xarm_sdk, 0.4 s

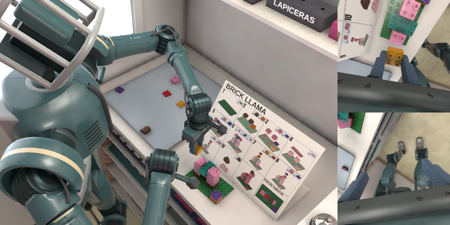R 298 -77 214, -7 26 -96, -5 -96 -26, 110. L 408 144 140, 0 0 -100, -62 -78 0, 30. Base. Camera 347 -661 1120, -3 70 -71, 100 3 -1
right.set_servo_cartesian([298.2, -77.1, 214.5, -164.9, 4.4, -1.7])
right.set_gripper_position(850)
left.set_servo_cartesian([408.4, 143.7, 140.4, -179.9, 0.3, -38.3])
left.set_gripper_position(233)
base.move(0.0, 0.0, 0.0)

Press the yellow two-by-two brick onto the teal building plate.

right.set_servo_cartesian([298.2, -77.2, 214.5, -164.9, 4.4, -1.7])
left.set_servo_cartesian([448.7, 103.6, 123.0, -180.1, -0.1, -45.6])
left.set_gripper_position(1)
base.move(-0.2, -0.1, 0.0)
